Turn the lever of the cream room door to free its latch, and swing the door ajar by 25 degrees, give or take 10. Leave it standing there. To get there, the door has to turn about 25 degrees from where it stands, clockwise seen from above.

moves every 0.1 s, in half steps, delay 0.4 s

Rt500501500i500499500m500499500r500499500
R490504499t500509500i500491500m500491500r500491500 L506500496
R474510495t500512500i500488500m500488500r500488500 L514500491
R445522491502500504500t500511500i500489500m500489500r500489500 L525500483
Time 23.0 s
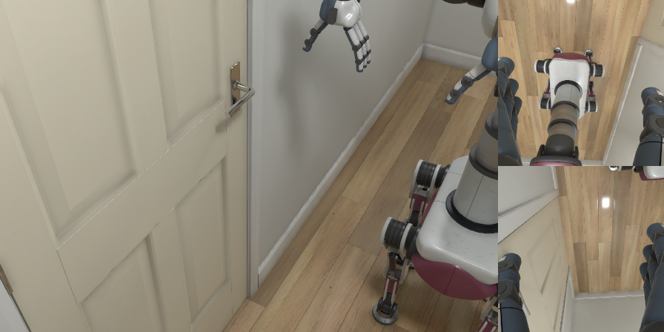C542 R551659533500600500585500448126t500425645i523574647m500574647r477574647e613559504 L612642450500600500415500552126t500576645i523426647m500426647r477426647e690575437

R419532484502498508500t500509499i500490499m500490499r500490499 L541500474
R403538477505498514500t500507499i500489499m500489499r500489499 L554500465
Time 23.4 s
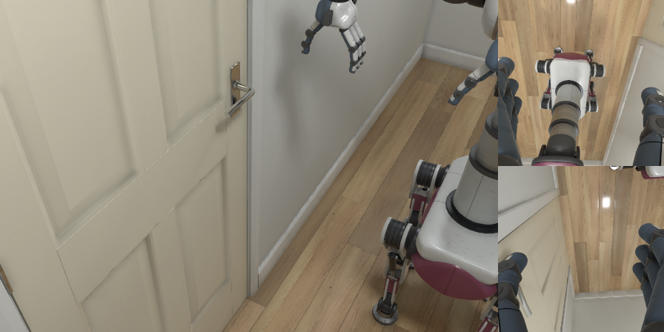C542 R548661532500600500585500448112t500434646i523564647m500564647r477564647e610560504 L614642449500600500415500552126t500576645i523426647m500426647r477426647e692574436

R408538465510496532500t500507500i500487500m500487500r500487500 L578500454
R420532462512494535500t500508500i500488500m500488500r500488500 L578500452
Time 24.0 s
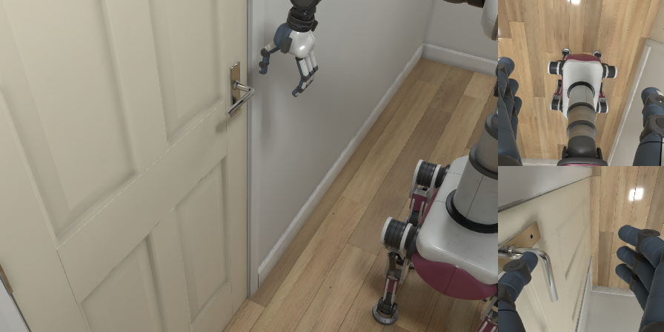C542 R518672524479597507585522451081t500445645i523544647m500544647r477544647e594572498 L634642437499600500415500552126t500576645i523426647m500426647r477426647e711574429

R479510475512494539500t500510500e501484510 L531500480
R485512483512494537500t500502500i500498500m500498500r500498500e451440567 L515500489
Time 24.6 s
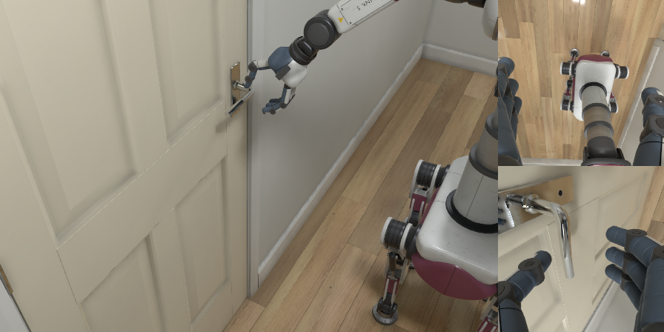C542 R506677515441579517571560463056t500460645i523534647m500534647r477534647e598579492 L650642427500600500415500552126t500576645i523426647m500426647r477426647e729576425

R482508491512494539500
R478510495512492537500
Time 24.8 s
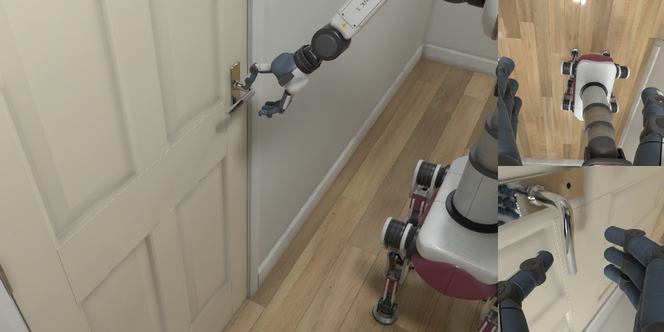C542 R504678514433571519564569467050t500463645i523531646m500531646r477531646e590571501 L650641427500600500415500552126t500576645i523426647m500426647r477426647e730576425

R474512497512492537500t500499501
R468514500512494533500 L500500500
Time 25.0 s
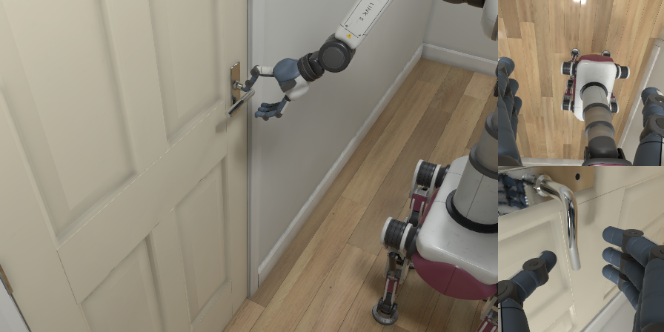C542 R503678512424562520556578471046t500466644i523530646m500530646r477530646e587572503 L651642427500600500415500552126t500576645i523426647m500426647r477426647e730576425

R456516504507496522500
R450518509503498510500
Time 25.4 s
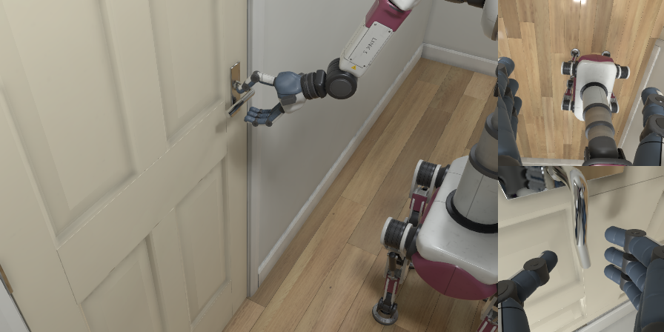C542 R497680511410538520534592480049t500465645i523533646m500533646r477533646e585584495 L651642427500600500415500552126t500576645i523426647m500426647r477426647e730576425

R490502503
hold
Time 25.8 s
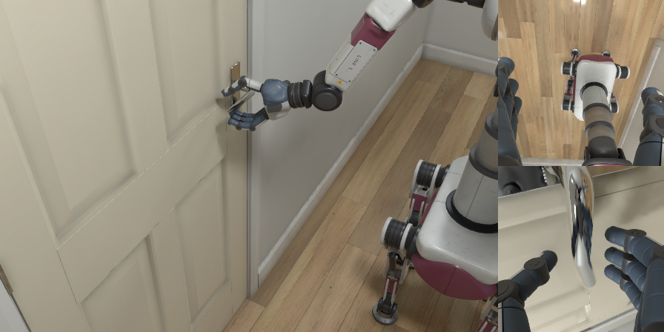C542 R488683513407531520527595483050t500465645i523533646m500533646r477533646e580595493 L650642427500600500415500552126t500576645i523426647m500426647r477426647e730576425

R494526494504498498500t500512500i500489501m500489501r500489501
R500536496506498496500i500488500m500488500r500488500
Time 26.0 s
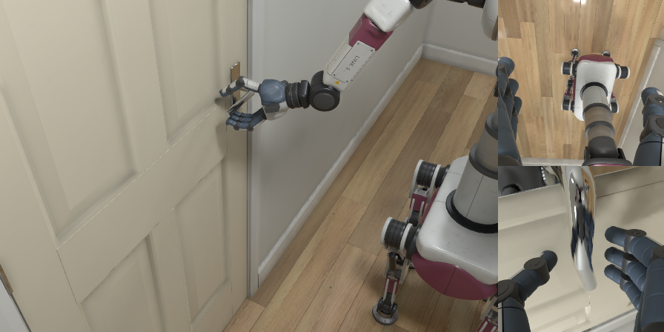C542 R488683513407531520527595483050t500465645i523533646m500533646r477533646e579595494 L651642427500600500415500552126t500576645i523426647m500426647r477426647e730576425

R506540498510500494500t500508498i500496499m500496499r500496499
R512548501514500493500t500503500i500497500m500497500r500497500
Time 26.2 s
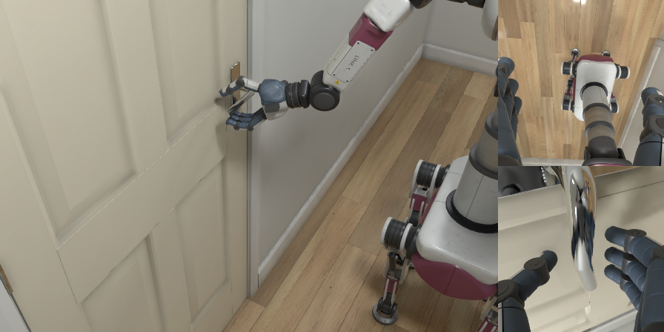C542 R488683513407531520527595483050t500465645i523533646m500533646r477533646e579595494 L651642427500600500415500552126t500576645i523426647m500426647r477426647e730576425

R514550501516500491500t500507498i500496499m500496499r500496499
R516552505515500489500t500517495i500491498m500491498r500491498
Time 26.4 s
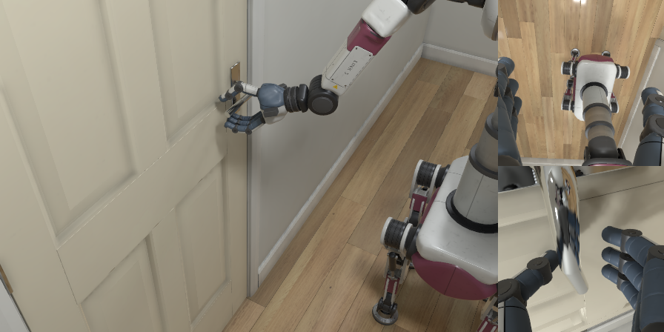C542 R487687512407531520529595485038t500471645i523527647m500527647r477527647e578598493 L651642427500600500415500552126t500576645i523426647m500426647r477426647e730576425

R518546507515500489500t500527490i500488496m500488496r500488496
R518538509515500489500t500524491i500491497m500491497r500491497
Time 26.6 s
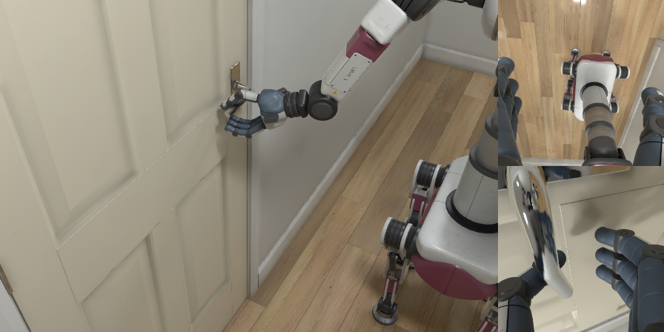C542 R488690512408532521530595489032t500474645i523523646m500523646r477523646e578601492 L651642427500600500415500552126t500576645i523426647m500426647r477426647e730576425

R522534509515500489500t500518494i500497499m500497499r500497499
R524528505516500493500t500496502i500508503m500508503r500508503e506518492
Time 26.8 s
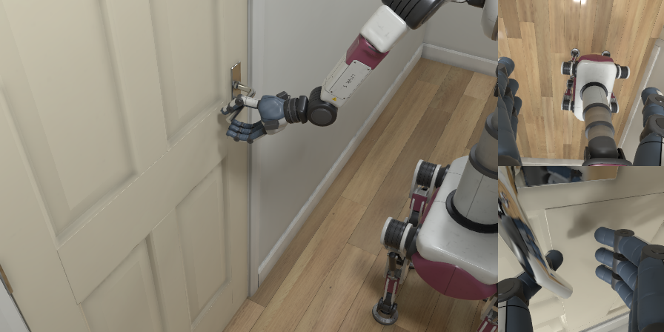C542 R488695513409534523534594494032t500472645i523522646m500522646r477522646e578605491 L651642427500600500415500552126t500576645i523426647m500426647r477426647e730576425

R524522503512500495500t500490505
R522518501506504498500t500487506
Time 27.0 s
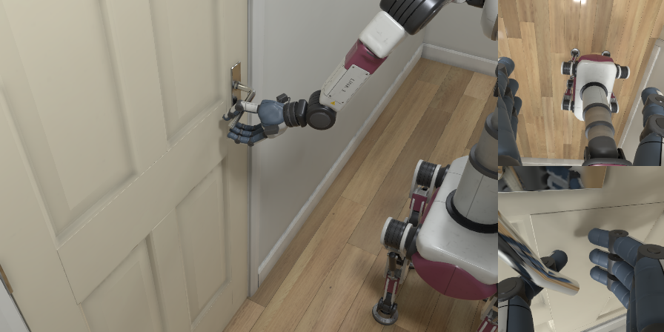C542 R489699514410536525537593499018t500479644i523514644m500514644r477514644e578607490 L650642427500600500415500552126t500576645i523426647m500426647r477426647e730576425

R528514491502506500500t500492504
R543510474500508502500
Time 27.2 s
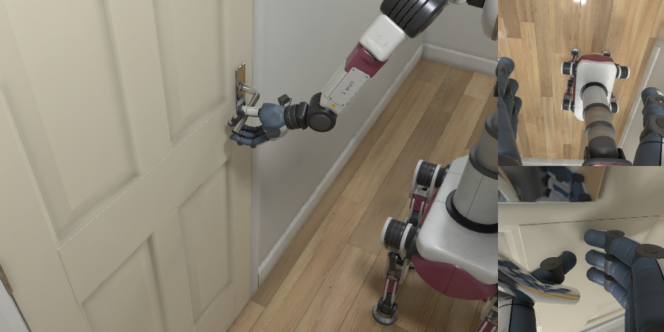C542 R491702515412539527541591504007t500487640i523512643m500512643r477512643e578609490 L651642427500600500415500552126t500576645i523426647m500426647r477426647e730576425

R558508459498508502500t500501500
R569504446498510502500t500505499
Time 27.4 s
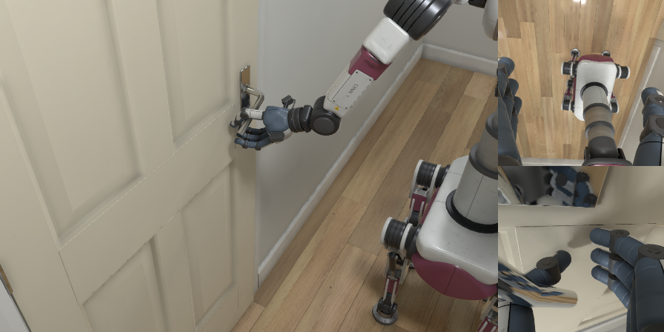C542 R493703514413539529543590507024t500478644i523519646m500519646r477519646e579609489 L651642427500600500415500552126t500576645i523426647m500426647r477426647e730576425

R571502440498514504500t500508498e535496482
R567500437496514506500t500509498
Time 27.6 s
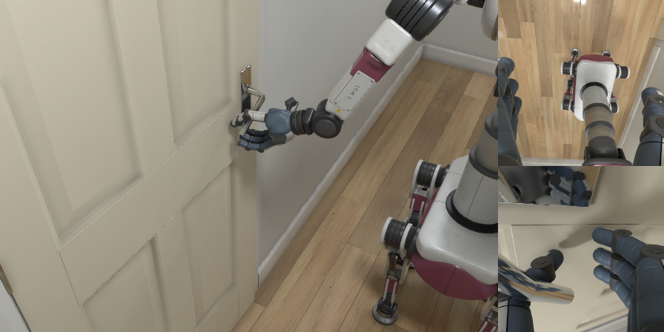C542 R495703513414539532543590507032t500470647i523521646m500521646r477521646e580609488 L650642427500600500415500552126t500576645i523426647m500426647r477426647e730576425

R565496433494514508500t500510498
R560492429492514508500t500510498
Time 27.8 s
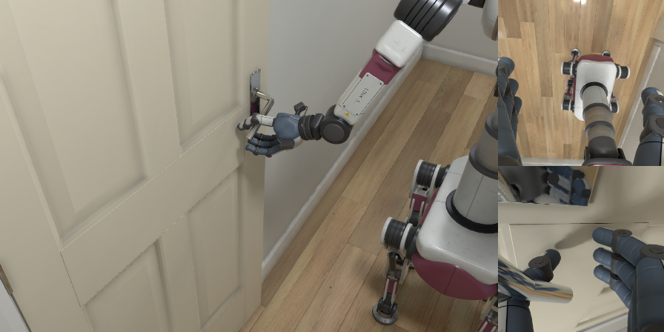C542 R501704508415540534544590505034t500469647i523521646m500521646r477521646e584609486 L651642427500600500415500552126t500576645i523426647m500426647r477426647e730576425

R560490425491514510500t500510498
R556488423491514510500t500509498
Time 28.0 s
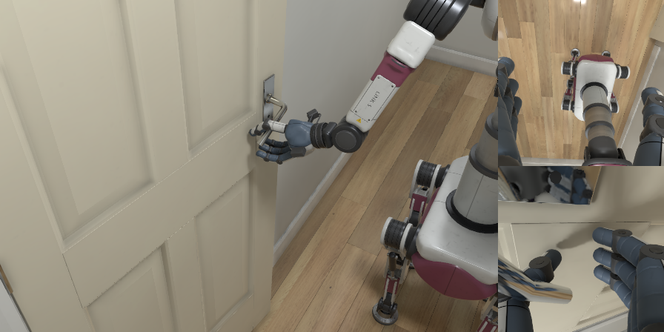C542 R508703501416539538543590502033t500470646i523521646m500521646r477521646e587607485 L651642427500600500415500552126t500576645i523426647m500426647r477426647e730576425

R550488425491514510500t500509498e521514489
R545488432491512512500e512514493
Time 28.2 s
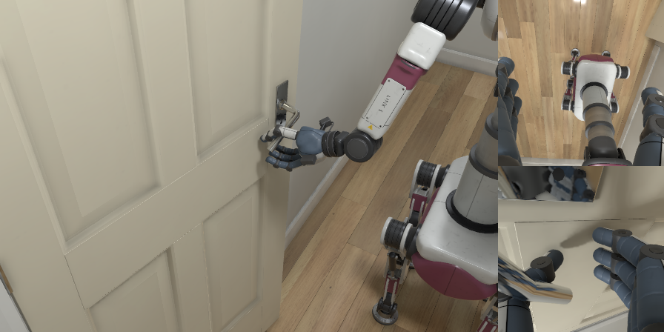C542 R514702494418538542541591498030t500473646i523521646m500521646r477521646e590607483 L651642427500600500415500552126t500576645i523426647m500426647r477426647e730577425

R539488438491510512500e504516496
R529486446491510510500e504514496
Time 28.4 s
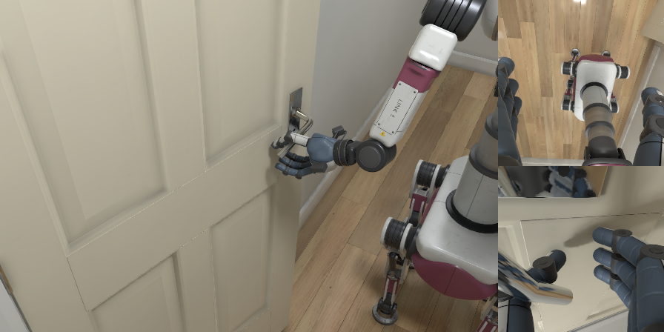C542 R520700487419537545538592493027t500476645i523521646m500521646r477521646e594607482 L651642427500600500415500552126t500576645i523426647m500426647r477426647e730576425

R524488457493508510500t500504500e510520494
R516490467495504510500t500502500
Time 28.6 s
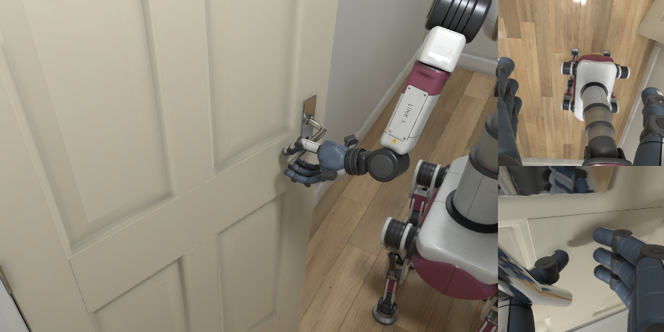C542 R525699479420536548535593488024t500478644i523521646m500521646r477521646e596608481 L651642427500600500415500552126t500576645i523426647m500426647r477426647e730577425

R511494477494502508500
R505498490t500501500
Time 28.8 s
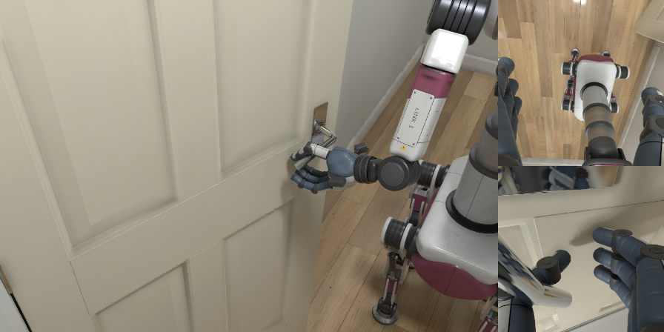C542 R528697473420535549531594484023t500480644i523521646m500521646r477521646e596609481 L651642427500600500415500552126t500576645i523426647m500426647r477426647e730576425

R502500498t500500501
Rt500499500
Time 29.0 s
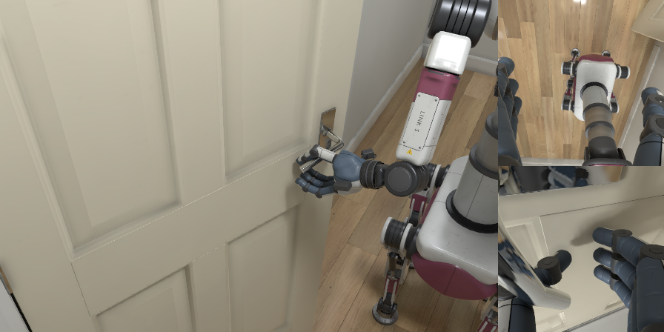C542 R531695468421533551527594480022t500481644i523521646m500521646r477521646e597611480 L651642427500600500415500552126t500576645i523426647m500426647r477426647e730576425

Rt500499500
Rt500499500
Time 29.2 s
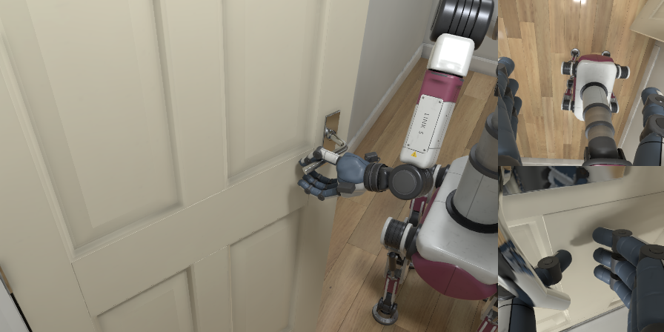C542 R531694466420533551525594479022t500481644i523521646m500521646r477521646e598612480 L651642427500600500415500552126t500576645i523426647m500426647r477426647e730576425

Rt500499500
Re476502507
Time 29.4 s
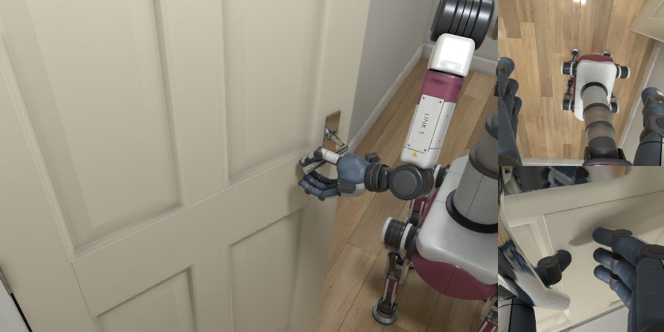C542 R531694466420533551525594478023t500480645i523521646m500521646r477521646e598612480 L651642427500600500415500552126t500576645i523426647m500426647r477426647e730576425

Re455502516
R500504500e447506521
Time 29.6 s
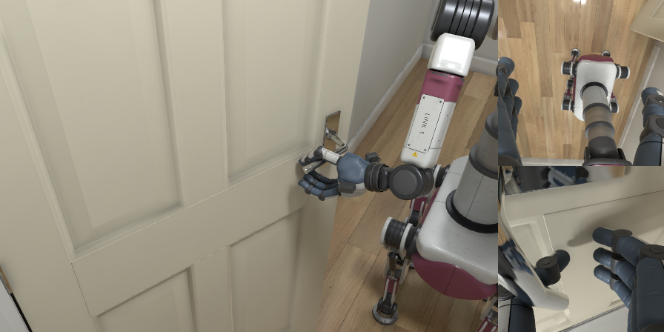C542 R531694466420533551525594478024t500479645i523521646m500521646r477521646e598611479 L651642427500600500415500552126t500576645i523426647m500426647r477426647e730576425

Re447510523
Rt500497500i500505500m500505500r500505500e447516523
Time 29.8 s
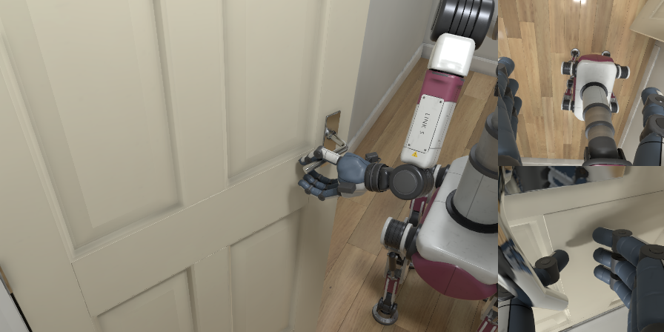C542 R532694466420533551525594478025t500477645i523521646m500521646r477521646e598611479 L651642427500600500415500552126t500576645i523426647m500426647r477426647e730576425

R502502498t500487500i500513500m500513500r500513500
R504500496t500476499i500521500m500521500r500521500
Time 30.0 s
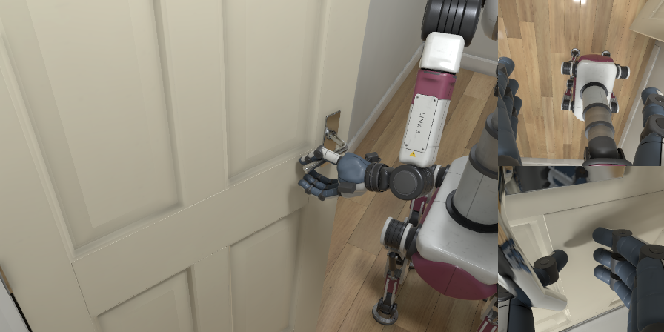C542 R532694466420533551525594478026t500477645i523521646m500521646r477521646e594611481 L651642427500600500415500552126t500576645i523426647m500426647r477426647e730576425

R506496494500500502500t500466498i500525500m500525500r500525500
R506494494t500465496i500523500m500523500r500523500
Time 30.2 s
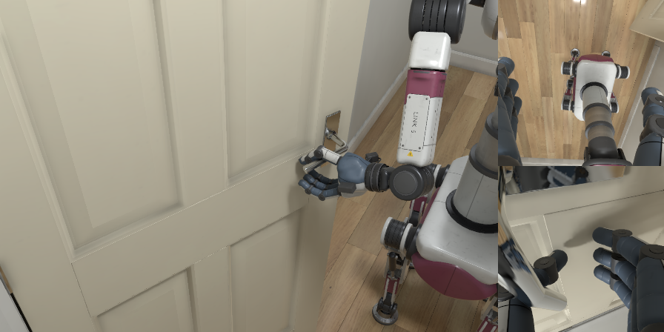C542 R532694466420533551525594478027t500476645i523521646m500521646r477521646e588612484 L651641427500600500415500552126t500576645i523426647m500426647r477426647e730576425

R504484494t500481499
R508474494t500495500
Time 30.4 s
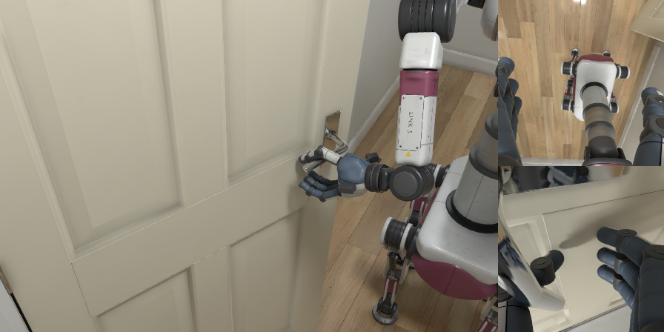C542 R532694466420533551525594478040t500470645i523528647m500528647r477528647e584613485 L651642427500600500415500552126t500576645i523426647m500426647r477426647e730577425

R523458485500502500500t500504502e506476500
R539448472500504500500t500506501
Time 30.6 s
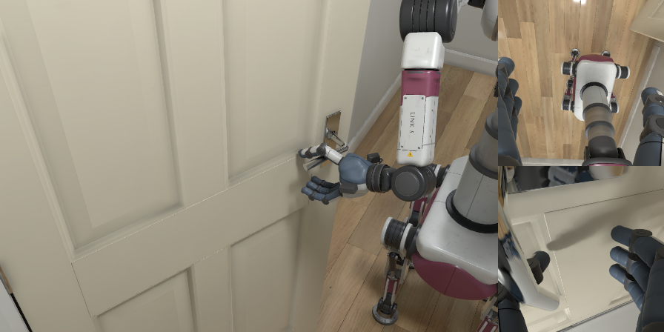C542 R532694465420533551525594478073t500452645i523543647m500543647r477543647e585613485 L651642427500600500415500552126t500576645i523426647m500426647r477426647e730577425

R552450461500506500500t500504501
R562460453500506502500
